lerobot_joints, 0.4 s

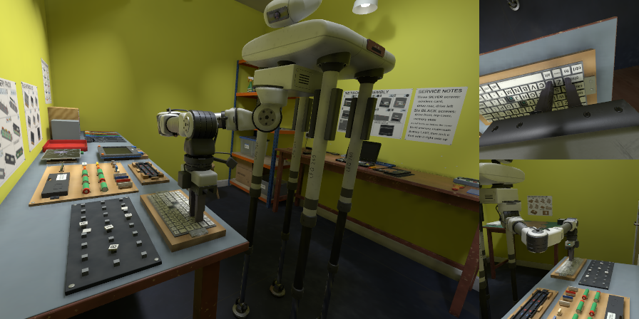R joints 43 82 -91 131 -97 95 88, 576 139 28, 0 0 -100, 1 100 0, 23. Torso joints 607. Base. Camera 802 602 284, -59 -78 -21, -81 59 8
{"j1.pos": 43.0, "j2.pos": 81.6, "j3.pos": -91.1, "j4.pos": 130.5, "j5.pos": -97.3, "j6.pos": 94.9, "j7.pos": 88.1, "grip.pos": 21, "t1.pos": 607.4, "forward.pos": 0.0, "left.pos": 0.0, "turn_left.pos": 0.0}

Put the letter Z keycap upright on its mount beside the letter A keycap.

{"j1.pos": 42.0, "j2.pos": 80.9, "j3.pos": -90.1, "j4.pos": 130.6, "j5.pos": -97.1, "j6.pos": 93.7, "j7.pos": 88.6, "grip.pos": 21, "t1.pos": 607.3, "forward.pos": -0.1, "left.pos": -0.1, "turn_left.pos": 0.0}
